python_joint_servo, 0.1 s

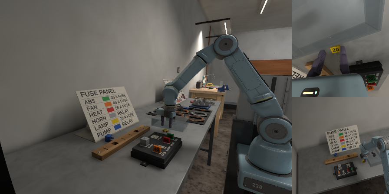R joints 95 28 15 113 -26 48 -76, 105 -452 36, -3 0 -100, 14 99 0, 39. Torso joints 457. Base. Camera 842 -182 323, -85 -49 -16, -50 86 2
arm.servo_j([1.667, 0.483, 0.268, 1.978, -0.447, 0.831, -1.330])
arm.gripper.move(0.039)
torso.move(0.457)
base.move(0.000, 0.000, 0.000)

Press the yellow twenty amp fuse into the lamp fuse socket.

arm.servo_j([1.664, 0.490, 0.265, 1.979, -0.447, 0.822, -1.324])
